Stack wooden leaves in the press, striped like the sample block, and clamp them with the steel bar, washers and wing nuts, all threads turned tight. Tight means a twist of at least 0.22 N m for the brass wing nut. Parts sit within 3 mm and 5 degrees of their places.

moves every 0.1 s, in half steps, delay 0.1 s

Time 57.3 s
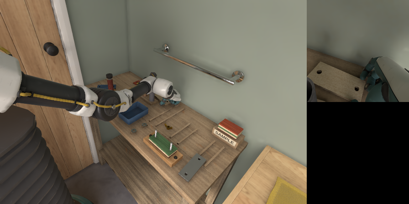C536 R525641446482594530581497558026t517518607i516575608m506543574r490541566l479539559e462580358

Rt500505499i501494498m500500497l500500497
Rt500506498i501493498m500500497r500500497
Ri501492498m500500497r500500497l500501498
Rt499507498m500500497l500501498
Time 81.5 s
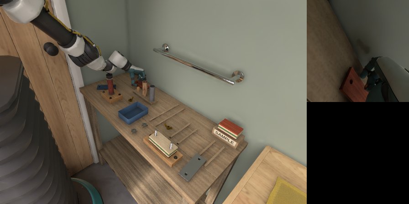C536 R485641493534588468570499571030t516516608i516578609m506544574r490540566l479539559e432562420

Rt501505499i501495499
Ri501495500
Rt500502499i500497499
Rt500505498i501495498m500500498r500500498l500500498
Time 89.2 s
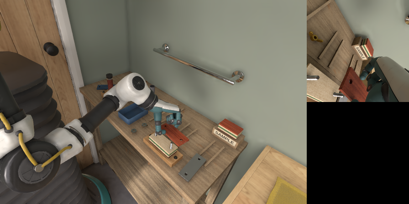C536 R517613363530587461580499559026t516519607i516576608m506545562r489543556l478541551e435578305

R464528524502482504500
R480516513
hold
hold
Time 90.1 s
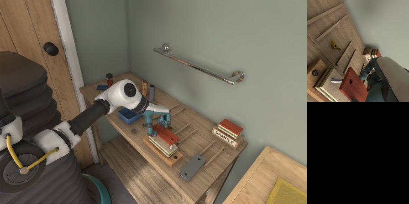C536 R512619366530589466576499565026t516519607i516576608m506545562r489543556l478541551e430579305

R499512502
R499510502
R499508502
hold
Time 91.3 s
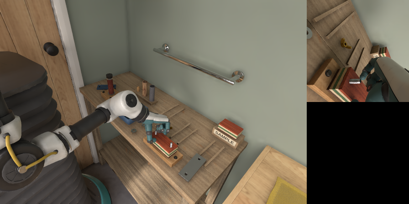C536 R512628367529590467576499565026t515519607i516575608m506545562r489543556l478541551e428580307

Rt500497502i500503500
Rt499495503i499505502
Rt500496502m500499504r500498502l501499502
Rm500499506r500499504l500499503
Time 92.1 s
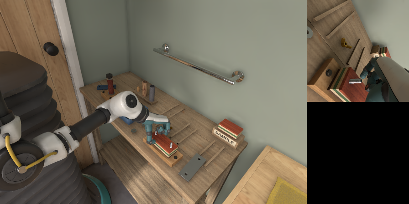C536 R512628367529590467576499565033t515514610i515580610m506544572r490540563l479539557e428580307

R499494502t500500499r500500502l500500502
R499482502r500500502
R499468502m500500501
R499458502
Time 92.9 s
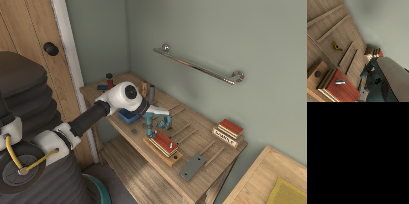C536 R512619367529590467576499565033t515514609i515580610m506543574r490540566l478539559e430579305

hold
Rt504501502i500503501m500500501
Rt528516504i500519505m499499515r500499505l501500501
Rt548537496i503539502m498529545r499507532l500499513
Rt548557480i506552489m498582543r495547553l493521540
Rt523564467i509536487m499601512r493592532l483564537
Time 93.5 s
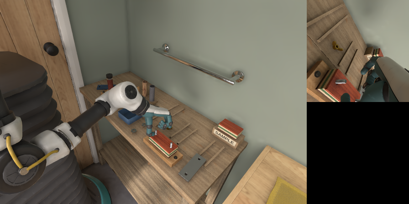C536 R512619367529590467576499565031t555538611i516612615m505556611r489541589l479538569e430579305

Rt494555467i509518488m500573484r495590499l479577512
Rt486533479i506508492r498552481l487556488
Rt492512491i501502499m500506495r500514491l498518491
Rt496494506i494479517m500483510r500494504l500504497
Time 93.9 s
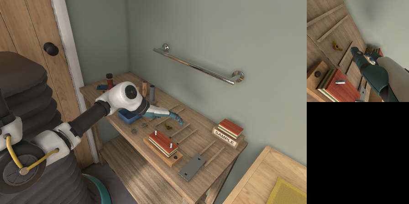C536 R512619367529590467576499565028t562601574i526641599m504647608r483638604l459616592e430579305

Rt492478514i491445529m500430515r502455517l502483509
Rt481465513i492420521m501403481r505415496l510443507
Rt470457502i497435507m502426457r506418459l517426478
Rt472465494i501461497m502469455r505454447l514447461
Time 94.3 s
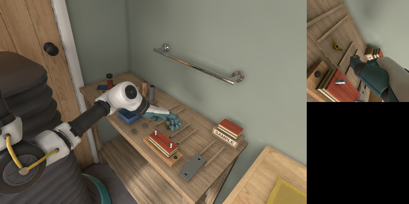C536 R512619367529590467576499565000t546575588i516574629m505558608r486566613l466574603e430579305

Rt481477493l509483465
Rt490490498i500495499l503499484
Rt496498498i500497499l501500494
R506494501500506500500t498498499
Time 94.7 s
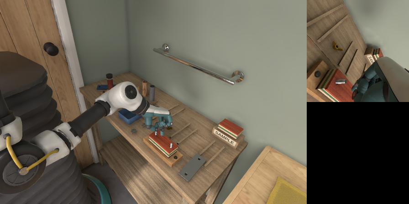C536 R512619367529590467576499565000t522545582i517550625m506544575r490540567l478539562e430579305

R518486497500516500500
R529478495502526501500l500500499
R538474493502532501500
R540476492501536503500
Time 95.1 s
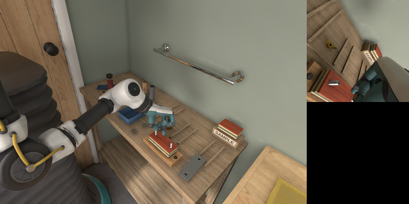C536 R517617365524590465584499554000t521544581i517546624m506544574r490540567l478539560e436579308

R539478487501536503500
R536482485502536501500
R533490481502536501500
R529496476501536503500
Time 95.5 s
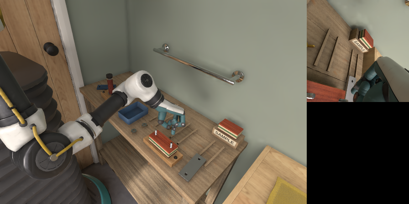C536 R525613362513591461595499530000t521544581i517546624m506544574r490540567l478539559e445578313

R524500473498536503500
R522504472499536502500
R518508471501536503500
R516512467501534503500
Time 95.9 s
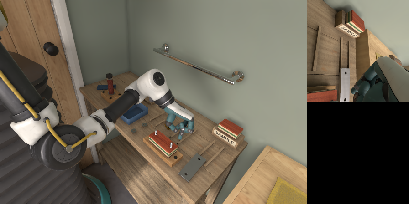C536 R530614356500591459600502503000t521544581i517546624m506544574r490540567l478539559e451576316

R516514467499536502500
R511516467498536503500
R510516469499536502500
R508518468499536502500
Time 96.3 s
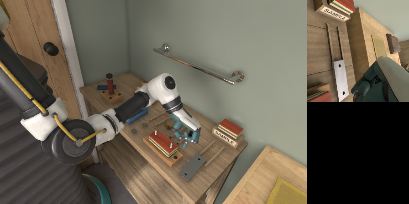C536 R532618349487591461597504477000t521544581i517546624m506544574r490540567l478539559e456574319

R507520467501536503500
R505522465501536503500
R504522467499536502500
R502520471499532502500
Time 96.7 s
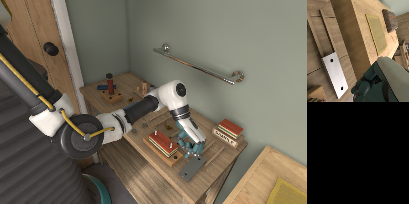C536 R534623342476591466588506452000t521544581i517546624m506544574r490540567l478539559e460572321

R501516475499526502500
R499510483499518502500
R500502493
hold
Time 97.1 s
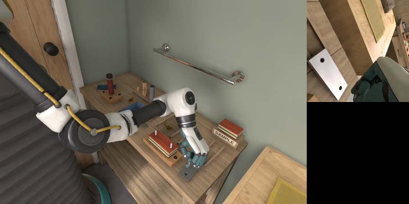C536 R534627337469590470578507438000t521544581i517546624m506544574r490540567l478539559e462571323

hold
R497496501
R497506501
R497524501
R499532502
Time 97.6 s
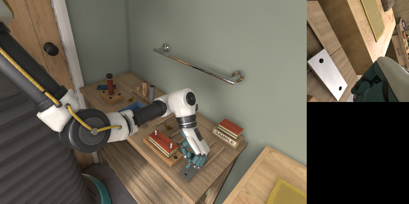C536 R534628337469590470578506438000t521544581i517546624m506544574r490540567l478539559e462571324

R499530502
R499524502
R497522501
R497514501
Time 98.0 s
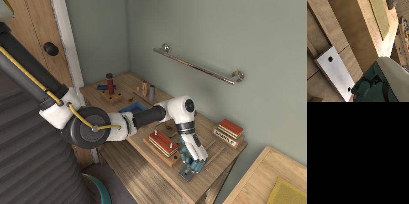C536 R534635337469590470578507438000t521544581i517546624m506544574r490540567l478539559e461572327

hold
hold
R501500484
R504500467
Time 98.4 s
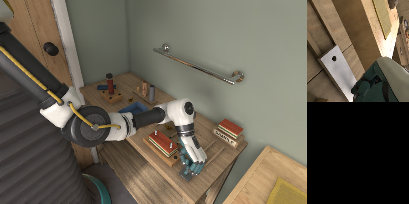C536 R534636337469590470578506438000t521544581i518546624m506544574r490540567l478539559e461572327

R506500457
R506500457i499503501
R506500457
R504498463i499504501
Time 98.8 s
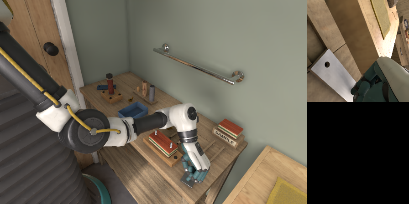C536 R536637329469590470578507438000t521543581i518544623m506544574r490540567l478539559e462571320

R501498475
hold
Ri499508503
Ri499509503
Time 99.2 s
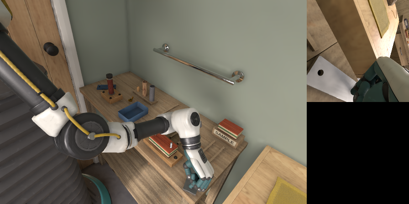C536 R537637325469590470578507438000t521543581i518544623m506544574r490540567l478539559e462570317

Ri499506502
R498492499i499507502
R497480501
R497464501
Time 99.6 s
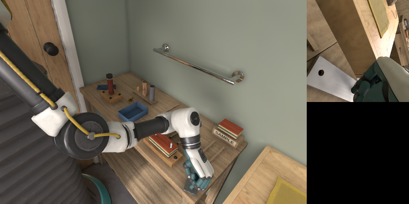C536 R537636324469590470578506438000t521544581i517550625m506544574r490540567l478539559e462570316

R497452501i499500500
R498458499i500498499
R498478499
hold
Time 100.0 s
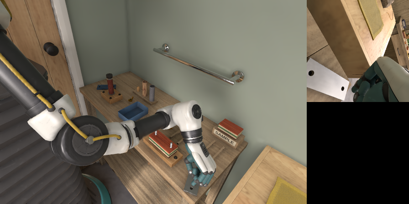C536 R536628324469590470578506438000t521544581i517548625m506544574r490540567l478539559e463568312

R499496502
hold
Rt500501502i500503501
Rt499499517i498517504
Rt496481538i497537504
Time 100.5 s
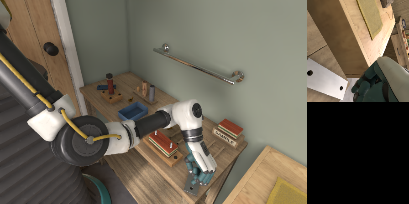C536 R537628324469590470578506438000t521544582i517550625m506544574r490540567l478539559e463568312

Rt495458540i498548499l501500500
Rt496448523i500539495
Rt498464505
Rt499482498
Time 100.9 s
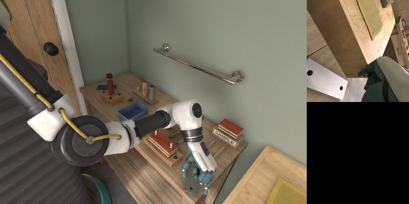C536 R537628324469590470578506438059t516499626i515601625m506544574r490540567l478539559e463568312

hold
Rt500497499
hold
R500498507498496499500t500512501i500488501
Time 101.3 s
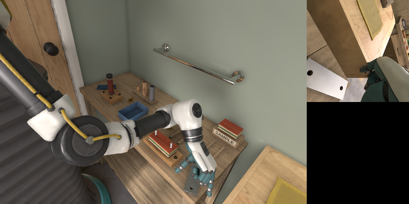C536 R537628324469590470578506438070t515488623i515604624m506544574r490540566l479539559e463568312

R504502519495488497500t500516500
R509508531493480493500t500514498i500488498
R513514539491474492500t500510493i500490489
R514516537490474494500t501511485i501488483
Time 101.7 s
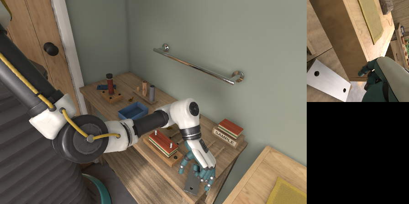C536 R538630329475590464584502446046t515505623i515589624m506544574r490540566l479539559e461571318

R511512531492480495500t501510493i500495497r500500499
R508508521493486496500t500510497i501492499m500500497r500500497l500501498
R501502510t499501496i500499497m499500500r500500499l501500500
Rt500504496i501494495m500500499r500500499l501500499
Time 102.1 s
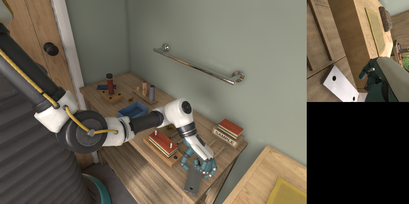C536 R541633334483588456591496458027t516518613i516577615m506544573r490540565l478539558e460573324

Rt500510496i501491496m500500497r500501498l500501498
Rt499498501i499502500m500500501r500500501l500500501
Rt500502499i500498497m500500499r500500499l501500500
Rt500492498i499507498m500500503r500500502l500500502
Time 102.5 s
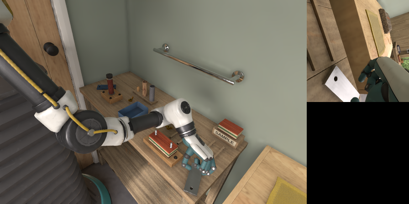C536 R541633334483588456591496458023t515521610i516573611m506544573r490541565l479539558e459573324

R498496499i500505498l500500501
Rr500500502
hold
hold
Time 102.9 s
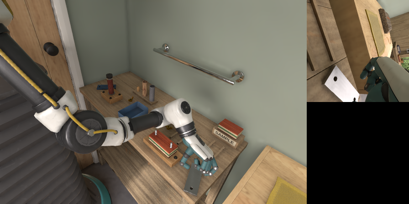C536 R541633334483588456591496458031t515515608i516579608m506544575r490541566l479539559e459573323

R497512501500498500500
R496528502
R496532502
R499528502
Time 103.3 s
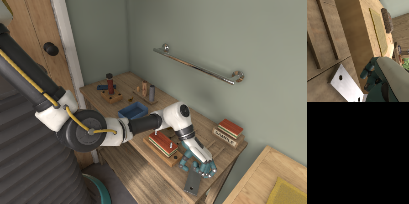C536 R541638334483588456591496459031t515515608i516579608m506544575r490541566l479539559e459573326

R498522499
R497516501
R499508502
Rt501500500
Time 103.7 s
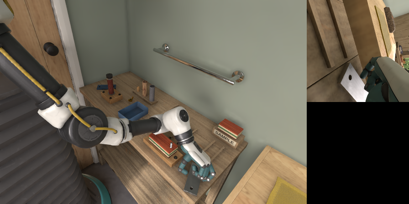C536 R541641334484588456591496459031t514515607i516579608m506544575r490541566l479539559e459573328

hold
Rt502504499i500495499
Rt502505499
R498500499500500500500i500495500
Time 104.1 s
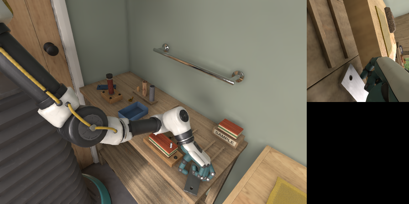C536 R541642334484588456591496459027t514518606i516575608m506544575r490541566l479539559e459573328

Rt502505500i500501500
R496498500t502502500i501498499
Rt502508498i502491497m500500497r500500497l500500498
Rt502513497i502485495l501500497
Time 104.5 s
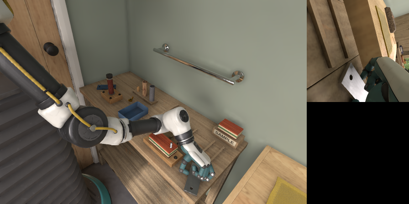C536 R541642334484588456591497459024t516520606i517575607m506544574r490541566l479539559e459573328

Rt502515496i502484494m500500497r500500497
Rm500500497r500500497l501501497
Rm500500497r500500497
Rt502515496m500500497r500500497l500500498
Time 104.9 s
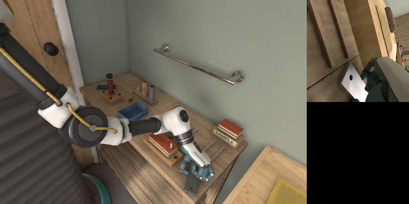C536 R541642334483588456591497459024t515520606i516574607m506544570r490540561l479540555e459573328

Rm500500497r500500497l500500498
hold
Rm500500497r500501497l500501498
R497488501
R497478501m500500497l500501498
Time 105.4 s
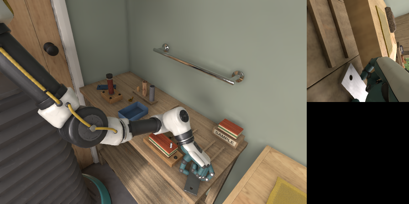C536 R541642334483588456591497459024t515520606i516574607m506544566r490541558l479540552e459573328

R499458502498498499500t501514496i502486496m500501498r499501499
R500444504500494500500t500515495i502486495l500501499
R498440515501482498500t500516494i502485494m500501499r499501499
R497444524499472497500r500501499
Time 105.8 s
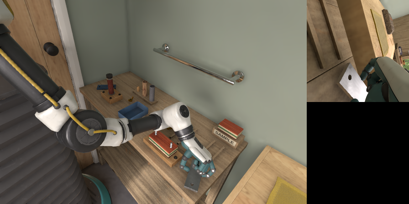C536 R541634335485588456592497462024t516520607i516574608m506545563r490542556l478542551e458573322

R491450530498466499500i503485494
R490452531500464500500
R486454534500464500500
R482456536498464499500
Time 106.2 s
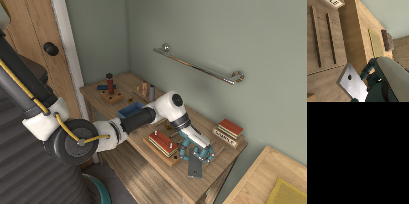C536 R540624341497588453599496487024t516520607i517574608m506545563r490543556l478542551e455574314

R477458537501466498500
R474460538501466498500
R469464538500464500500
R464470539500464500500
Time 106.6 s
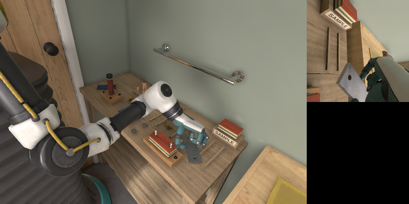C536 R536616349510588454599495513024t516520607i517574608m506545563r490543556l478542551e450574309

R461476537500466500500
R459482536500466500500
R454492535500464500500
R451502533500464500500
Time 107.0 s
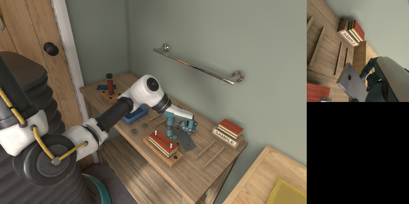C536 R528612357522588458592495538024t516520607i517574608m506545563r490543556l478542551e443576305

R446512530499466502500
R445520527499466502500
R453524522499472502500
R463522517501478503500
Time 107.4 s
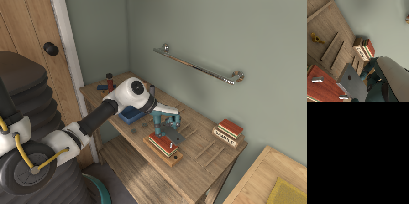C536 R518616363531588464580496560024t516520607i517574608m506545563r490543556l478542551e433577303

R479512511502486501500
hold
R499496502
hold
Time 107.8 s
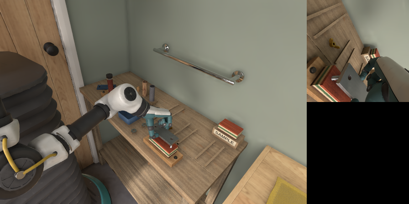C536 R514619364534588467575496566024t516520607i517574608m506545563r490543556l478542551e431577301

hold
R499504502501502503500
R502510501501504506500
R503510502
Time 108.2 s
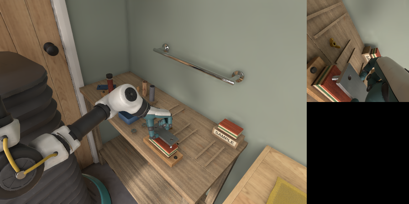C536 R514620364531589467576497565024t516520607i517574608m506545563r490543556l478542551e431578302

R501508503
R499508502
R499506502
R499504502
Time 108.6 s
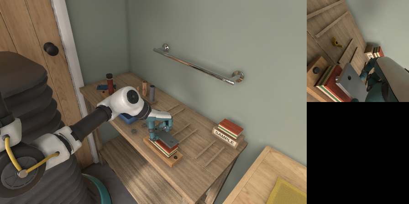C536 R514623364531589467576497565024t516520607i518574608m506545563r490543556l478542551e431578303

hold
hold
hold
R499510502
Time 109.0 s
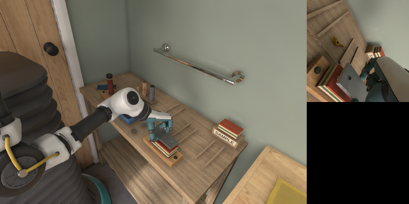C536 R515623364531589467576497565024t516520607i518574608m506545563r490543556l478542551e431578303

R498526499t499512496i501488496
R498522499t500504499i500496499
Rt500499500i500501500
Rt499497500i500503500
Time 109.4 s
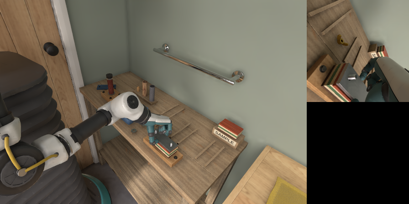C536 R514627364531589467576497565025t516520607i517574608m506545563r490543556l478542551e430578304

Rt499495500i500505501
hold
Ri499502500m500499504r500498502l500499501
Rm500498507r500498506l501498505
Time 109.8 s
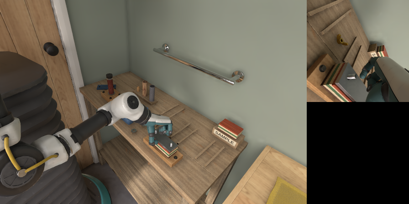C536 R515627364531589467576497565032t515515607i517579609m506545564r490542556l478542551e430578303

Rm500498508r500500505l500499504
Rm500500506r500500503l501498504
Rm500501504r500500502l501498503
Rt501500500m500501503r500500502l501499503
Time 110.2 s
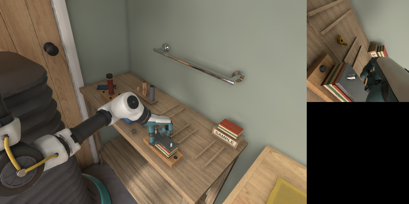C536 R514627364531589467576497565031t515515607i516579608m506543572r490541562l479539556e430578303

Rr500500502
Rm500500501r500500502
Rr500500502l500500501
R500498504r500500502l500500501
Rl500500501
R501498503r500499501
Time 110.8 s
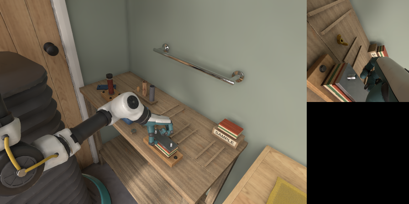C536 R515627365531589468576497565031t516515607i516579608m506544574r490541565l479539559e430579304

hold
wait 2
R499476502
R497454505500498500500t500505499i500495499
R489446517501488506500
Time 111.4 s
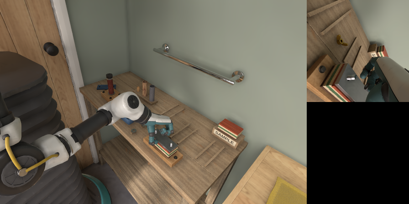C536 R515624365531589468576497565031t516515607i516579608m506544574r490540566l479539559e431578303

R479450529503476511500i500495500
R473462540502470515500t501504500i501495500
R470476545504466517500
R471490546506466518500i500498500
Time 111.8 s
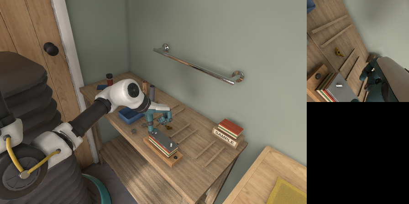C536 R510615371529592474563502577022t517521606i517571608m506544574r490540566l479539559e434577302

R473498547506466518500t500502500
R475508548506466518500t499498500i500499500
R476516546506466518500t500503499i501494499m500500498r500500498l500501499
R478524543507466519500t500501500i500498500m500499500r500501500l500501500
